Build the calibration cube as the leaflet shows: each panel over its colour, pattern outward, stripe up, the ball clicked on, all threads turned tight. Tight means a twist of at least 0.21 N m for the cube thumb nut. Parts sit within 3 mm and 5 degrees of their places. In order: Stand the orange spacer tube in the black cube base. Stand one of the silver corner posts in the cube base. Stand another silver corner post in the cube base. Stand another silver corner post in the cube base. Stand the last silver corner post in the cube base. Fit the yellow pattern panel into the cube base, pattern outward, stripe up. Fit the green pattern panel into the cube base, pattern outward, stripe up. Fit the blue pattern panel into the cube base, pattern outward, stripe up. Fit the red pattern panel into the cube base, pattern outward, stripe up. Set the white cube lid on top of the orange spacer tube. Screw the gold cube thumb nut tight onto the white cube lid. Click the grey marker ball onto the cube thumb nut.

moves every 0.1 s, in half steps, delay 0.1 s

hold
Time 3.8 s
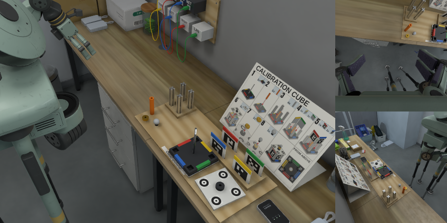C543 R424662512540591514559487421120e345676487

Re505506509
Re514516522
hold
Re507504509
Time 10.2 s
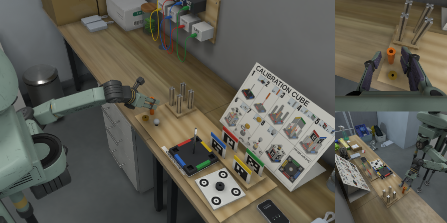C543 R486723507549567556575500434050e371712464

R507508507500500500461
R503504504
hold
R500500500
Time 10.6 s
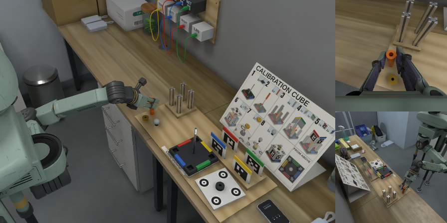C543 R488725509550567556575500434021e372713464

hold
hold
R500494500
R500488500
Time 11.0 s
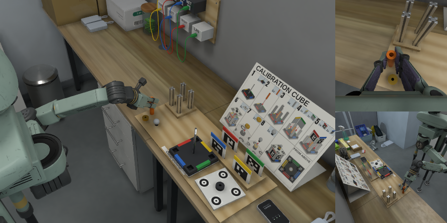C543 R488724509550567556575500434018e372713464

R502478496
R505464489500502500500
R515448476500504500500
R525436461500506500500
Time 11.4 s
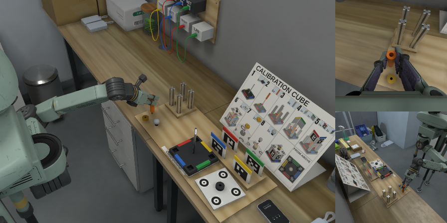C543 R488718507550567555574500433018e373710465

R535428446500510502500
R543422433498512502500
R549424425498514500500
R552432420498514500500
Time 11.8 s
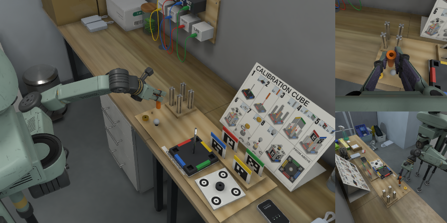C543 R497702494554568551569500428018e381700471

R555440414500516500500
R557446412500516500500
R560448409498516500500
R560450407498516500500
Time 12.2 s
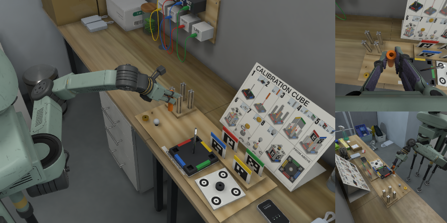C543 R509689476559568544560500420018e394688476

R562460405500516498500
R562472407500518498500
R555484416500516498500
R545492427500514498500
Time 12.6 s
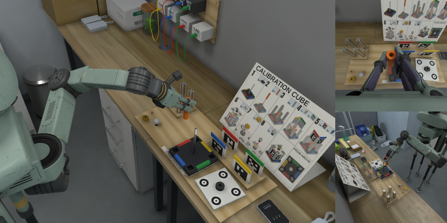C543 R523681455564568536550499413018e412677478

R533498448500510498500
R522502466498506498500
R510502483
R502500496
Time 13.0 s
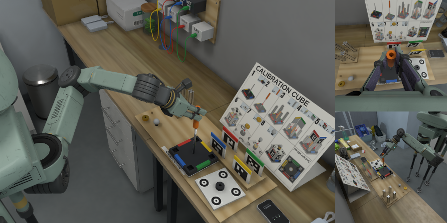C543 R529681445567567532544499410018e422674477

hold
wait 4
R500502502
R500504502
R500506500
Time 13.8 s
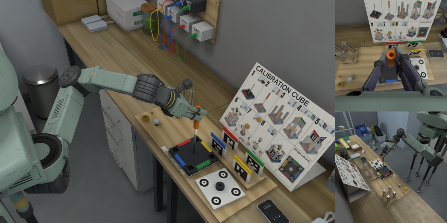C543 R529681445567567532544498410018e422674477

R500508500
R500510500
R500512500
R500512500
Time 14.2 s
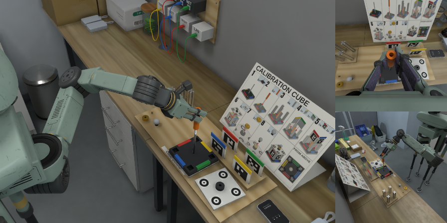C543 R530683445567567532544498410018e422675477

R500510500
R500510500
R500508500
R500506500
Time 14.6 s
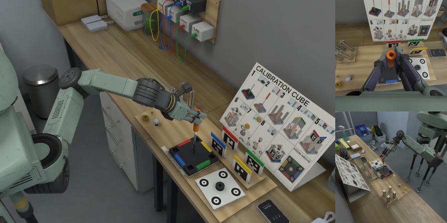C543 R530685445567567532544498410018e422676477

hold
hold
hold
R500510500
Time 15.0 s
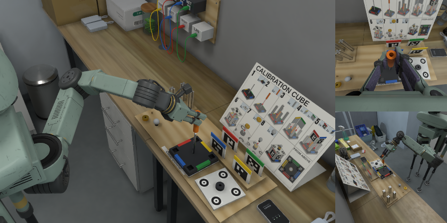C543 R530686445567567532544498410018e421677477

R500522500
R500542500
R500558500
R500572500
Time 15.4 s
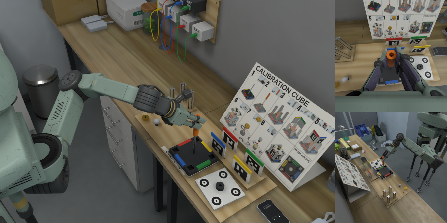C543 R530693445567567532544498410018e421679478

R500580500
R500580500
R498572500
R498556500
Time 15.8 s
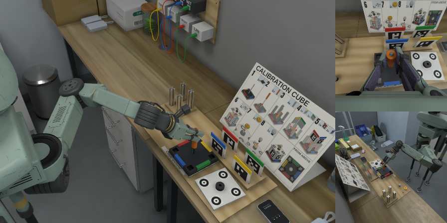C543 R530709446567567532544498410018e418689478

R500542500
R500524500
R500512500
hold
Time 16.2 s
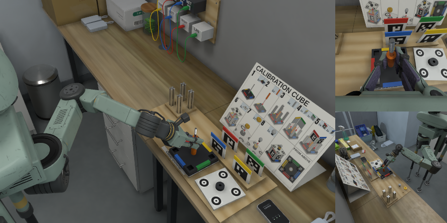C543 R530717445567567532544498410018e417695478

R500502500500500500500
hold
hold
R500502500500500500514
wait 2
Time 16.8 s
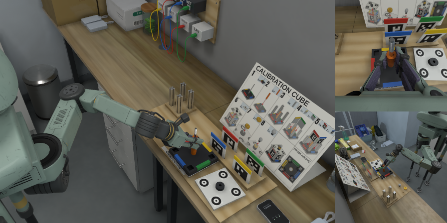C543 R530717445567566532544498410020e417695478

R500498500
hold
hold
hold
R494496497
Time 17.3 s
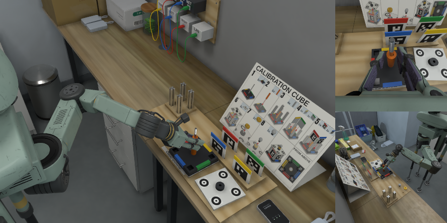C543 R530717445567566532544498410032e417695478

R485492494
R469484486
R458476481
R453472488
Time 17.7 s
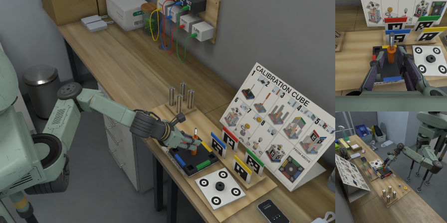C543 R525715443568566532544498410032e415694478

R451472502500500500508
R454478529502498500500
R463486558502496500500
R477494590500496498500
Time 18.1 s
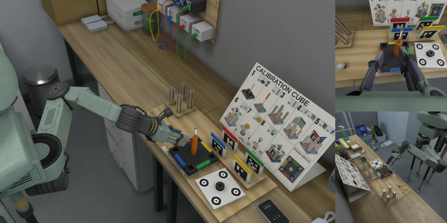C543 R515709446568566534545499411040e405692478

R490498614500496498500
R495500624502496498500
R495502624504494499500
R493502626502494498500e461512487
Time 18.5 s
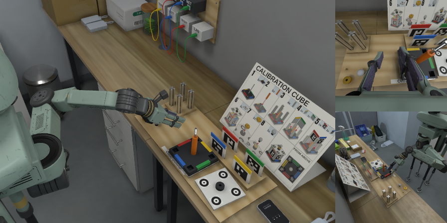C543 R512709470567565536548499412040e390698475

R495502624502494498500e471508490
R495500610502496496500
R497500590502496496500
R498500564
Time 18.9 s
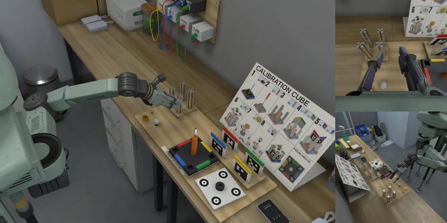C543 R510709496567563539551499414040e384700472

R499500538
R500500518502498500500
hold
R500500500
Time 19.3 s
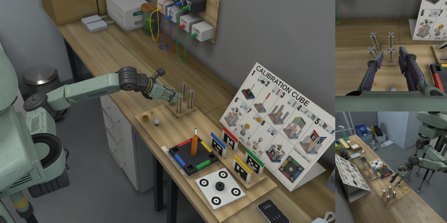C543 R510709503567563540552500415040e384701472

hold
R500502500
R506506503
R511514505
R519526510
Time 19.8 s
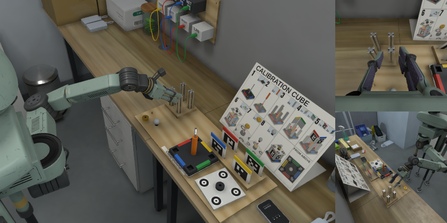C543 R511710504566563541552500415040e384701472

R526534515
R528534516
R523530513
R513518508
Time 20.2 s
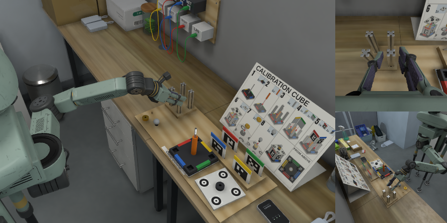C543 R516717507566563541552500415040e389704473

R505508505500500498469
R502504502
hold
hold
